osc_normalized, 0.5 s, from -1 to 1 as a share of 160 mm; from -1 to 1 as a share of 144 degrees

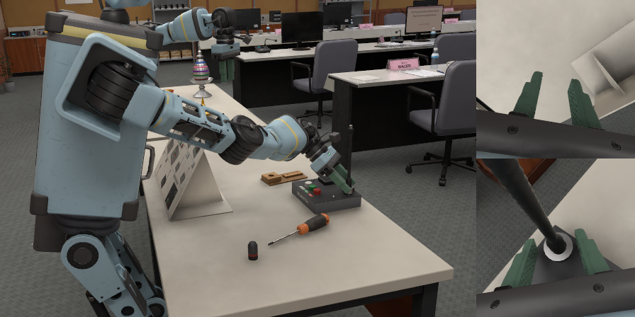R 659 -82 66, 55 -47 -69, -66 -75 -1, 48. L 422 402 332, 1 0 -100, -76 -65 -1, 34. Base. Camera 28 -1245 608, 23 92 -33, 96 -26 -4

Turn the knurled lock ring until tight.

[0.000, 0.012, -0.009, 0.001, -0.001, 0.262, 0.12, 0.000, 0.000, 0.000, 0.000, 0.000, 0.000, 0.38, 0.000, 0.000, 0.000]
